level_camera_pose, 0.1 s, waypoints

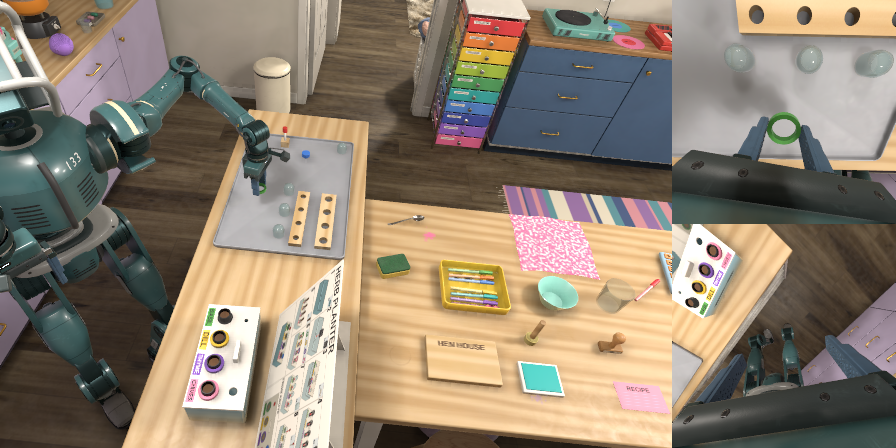R -491 706 460, 0 100 0, -67 0 -74, 110. L -174 1005 1101, -1 100 1, -28 0 -96, 43. Base. Camera 1084, 5 72 69, 100 -7 0
R377676365500600500433500426110 L456751525499600501472500404043 B500500500

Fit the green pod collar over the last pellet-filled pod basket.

R377677365 L456749506499600501460500408041
